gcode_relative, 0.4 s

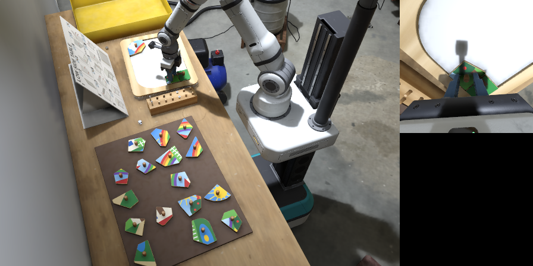R 371 -343 906, 0 0 -100, -65 -76 0, 30. Base. Camera 652 827 2078, -20 -56 -80, -94 34 -1

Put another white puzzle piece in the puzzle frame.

G91 G1 X1.9 Y11.0 Z42.7
